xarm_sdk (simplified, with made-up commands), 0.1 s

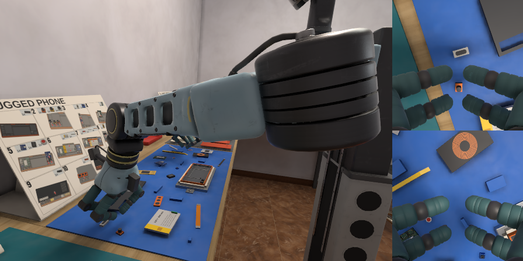R 451 -169 55, -12 -23 -97, -88 47 0, 14, tips 19 -15 109, 19 15 109, -19 15 109, -19 -15 109. L 493 333 39, 25 -8 -97, -29 -96 0, 9, tips 19 13 109, 19 -13 109, -19 -13 109, -19 13 109. Base. Camera 238 708 326, 20 -96 -21, -97 -21 6
right.set_servo_cartesian([450.5, -168.6, 55.2, 179.7, -15.0, -117.8])
right.set_gripper_position(108)
right.move_thumb(18.6, -15.4, 109.0)
right.move_index(18.6, 15.1, 109.4)
right.move_middle(-18.6, 15.4, 109.0)
right.move_ring(-18.6, -14.6, 109.1)
left.set_servo_cartesian([492.8, 332.7, 39.1, 180.0, -15.0, -16.9])
left.set_gripper_position(69)
left.move_thumb(18.6, 12.7, 109.4)
left.move_index(18.6, -12.5, 109.2)
left.move_middle(-18.6, -12.6, 109.2)
left.move_ring(-18.6, 13.0, 109.0)
base.move(0.0, 0.0, 0.0)

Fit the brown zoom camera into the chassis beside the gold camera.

right.set_servo_cartesian([450.1, -169.0, 55.2, 179.8, -15.0, -117.9])
right.move_thumb(18.6, -15.5, 109.4)
right.move_index(18.6, 15.4, 109.4)
right.move_middle(-18.6, 15.8, 109.5)
right.move_ring(-18.6, -14.9, 109.2)
left.set_servo_cartesian([490.3, 330.7, 20.7, 180.0, -15.0, -16.9])
left.move_thumb(18.6, 12.8, 109.5)
left.move_index(18.6, -12.5, 108.8)
left.move_middle(-18.6, -12.5, 108.8)
left.move_ring(-18.6, 12.9, 108.7)
base.move(0.0, -0.1, 0.0)
